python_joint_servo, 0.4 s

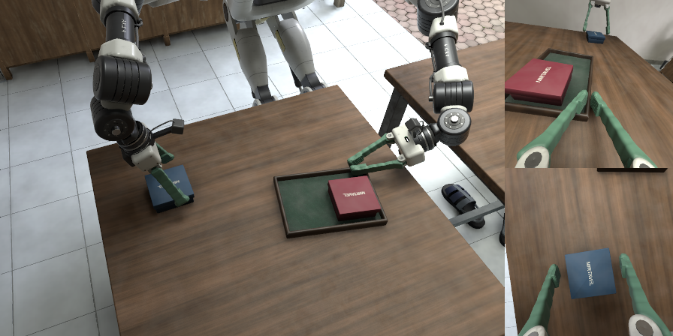R joints 154 49 -131 51 -81 46 -1, 657 -565 56, 0 34 -94, 100 0 0, 122. L joints 123 -3 -115 29 -4 66 -104, 763 -125 28, -20 -88 -42, -98 22 0, 7. Torso joints 204. Camera 1281 -614 825, -59 24 -77, 37 93 0
right.servo_j([2.679, 0.848, -2.294, 0.897, -1.413, 0.808, -0.010])
right.gripper.move(0.122)
left.servo_j([2.151, -0.054, -2.008, 0.507, -0.064, 1.159, -1.813])
left.gripper.move(0.007)
torso.move(0.204)

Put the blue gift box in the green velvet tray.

right.servo_j([2.639, 0.862, -2.272, 0.900, -1.378, 0.797, 0.001])
right.gripper.move(0.096)
left.servo_j([2.152, -0.053, -2.008, 0.509, -0.064, 1.159, -1.812])
left.gripper.move(0.004)
